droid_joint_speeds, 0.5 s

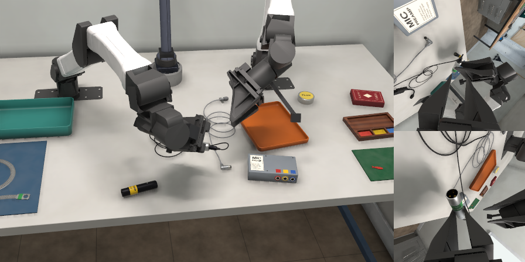R joints 26 54 43 70 39 -20, 445 24 92, -21 76 -61, -71 31 63, 19. L joints 14 -7 128 13 45 -100, 424 119 141, 32 -81 -49, 55 -26 79, 32. Camera 1312 -139 819, -78 15 -61, 15 99 4

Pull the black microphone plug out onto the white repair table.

[-0.10, -0.03, 0.14, 0.04, -0.27, 0.35, 0.88, 0.13, 0.23, 0.09, -0.53, -0.01, -0.13, 0.57]
